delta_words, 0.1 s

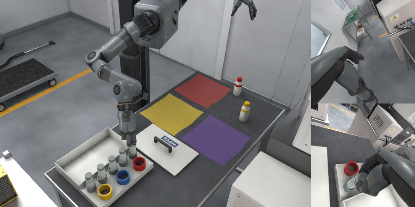R -103 903 874, 3 100 1, 8 1 -100, 21, tips 17 27 124, 25 65 125, 6 64 125, -14 43 56. L 514 680 1673, -1 100 0, -91 -1 41, 96, tips 17 13 122, 29 -106 123, 6 -107 125, -18 -107 121. Base. Camera 1039, 0 63 78, 100 0 0

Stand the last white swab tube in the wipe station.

R down 6 close 15t500511497i500494498m500495498r500500500 L right 0
